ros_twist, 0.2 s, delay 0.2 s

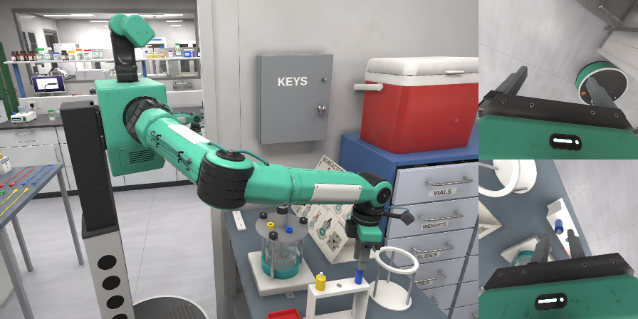R 494 -693 206, -1 -1 -100, -54 -84 1, 34. L 482 626 131, 0 0 -100, 0 -100 0, 110. Base. Camera -71 -1137 736, 41 84 -35, 90 -44 -2

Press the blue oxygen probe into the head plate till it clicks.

right_twist: {linear: {x: 0.000, y: -0.002, z: -0.061}, angular: {x: 0.00, y: 0.00, z: 0.00}}
right_gripper: {position: 0.034}
left_twist: {linear: {x: 0.000, y: 0.000, z: 0.000}, angular: {x: 0.00, y: 0.00, z: 0.00}}
left_gripper: {position: 0.110}
cmd_vel: {linear: {x: 0.000, y: 0.000}, angular: {z: 0.00}}
